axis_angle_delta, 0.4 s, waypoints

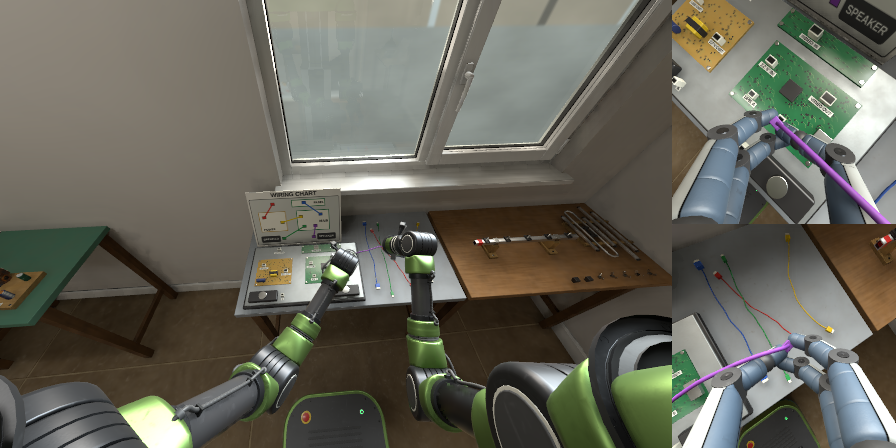R 583 -279 966, 38 -36 -85, -44 -88 17, 0, tips 0 -5 143, 12 13 148, -12 -2 142. L 597 -31 861, 30 38 -87, 59 -79 -14, 0, tips 0 -1 139, 12 -15 149, -12 4 141. Base. Camera 112 -7 1668, 67 -5 -74, -7 -100 0

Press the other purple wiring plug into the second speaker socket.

right position: 1.4 0.5 9.2; rotation: -0.98 -0.16 -0.10 17.1; thumb: 0.0 2.6 -1.7; index: 0.0 -3.0 -1.6; middle: 0.0 -1.2 -0.8
left position: 2.7 -8.3 0.9; rotation: 0.01 -0.01 -1.00 17.2; thumb: 0.0 -1.8 -1.2; index: 0.0 3.1 -1.6; middle: 0.0 1.0 -0.7
base: 0.0 0.0 0.0
